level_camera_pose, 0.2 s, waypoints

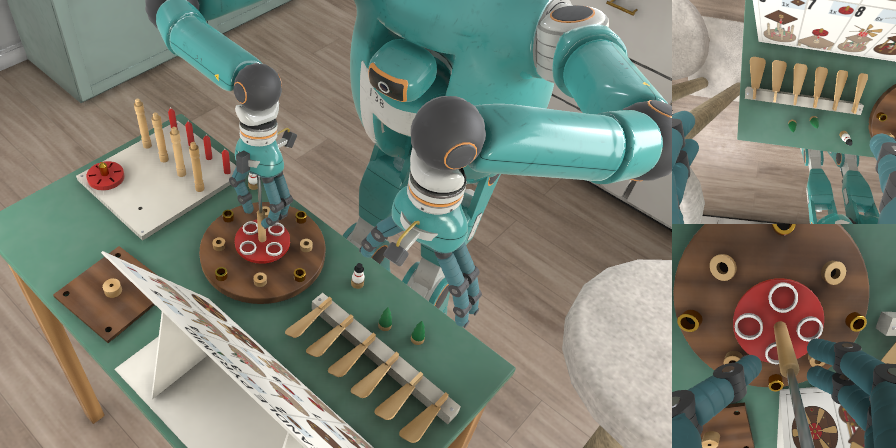R -95 874 798, -2 98 -20, 79 -11 -61, 36, tips 0 -27 145, 12 26 146, -12 26 146. L 128 668 506, 0 100 0, -78 0 62, 126, tips 0 75 145, 12 -74 147, -12 -74 147. Base. Camera 976, 3 75 66, 100 -4 0
R476718449498598480579489439036t500500500i500500500m500500500 L532667376500600500422500562126t500500500i500500500m500500500 B500500500

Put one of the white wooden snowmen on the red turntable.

R478717452498598480579489439036t500501500m500501500 L531666380501600500412500548117t500490500i500510500m500510500
